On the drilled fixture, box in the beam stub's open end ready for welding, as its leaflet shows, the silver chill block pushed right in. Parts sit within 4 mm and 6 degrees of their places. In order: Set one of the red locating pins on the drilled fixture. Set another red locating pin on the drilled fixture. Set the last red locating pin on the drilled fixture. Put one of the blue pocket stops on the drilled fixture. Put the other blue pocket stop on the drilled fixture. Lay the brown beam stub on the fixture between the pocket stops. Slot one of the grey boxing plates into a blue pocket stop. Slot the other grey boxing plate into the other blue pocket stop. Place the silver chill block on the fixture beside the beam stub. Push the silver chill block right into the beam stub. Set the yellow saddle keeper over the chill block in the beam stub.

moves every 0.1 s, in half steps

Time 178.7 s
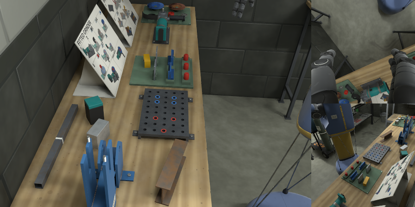C537 R613659666500600500442500419152t500408677i515590678m485590678e714530647

R501496496
B500500503
B500500510
B500500520
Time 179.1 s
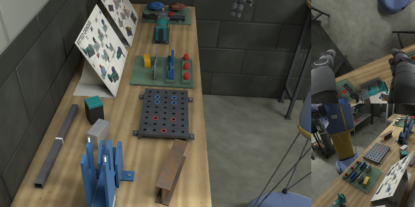C537 R610659665500600500443500418152t500408677i515590678m485590678e712530648

R498498498 B500500531
B500500541
B500500549
B500500557
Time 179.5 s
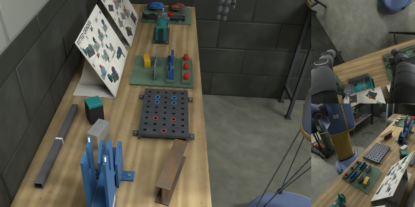C537 R586659655500600500455500411152t500408677i515590678m485590678e692530651

B500500566
B500500572
B500500575
B500500578
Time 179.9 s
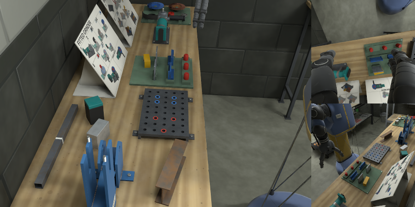C537 R550659631501600500475500403152t500408677i515590678m485590678e656530650

B500500581
B500500581
B500500580
B500500577
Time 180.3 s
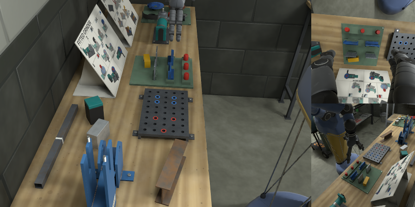C537 R517659596501600500498500400152t500408677i515590678m485590678e615530639

B500500574
B500500569
B500500562
B500500555
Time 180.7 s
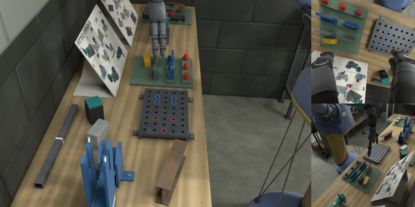C537 R497659562501600500518500402152t500408677i515590678m485590678e583530623

B500500545
B500500536
B500500526
B500500516
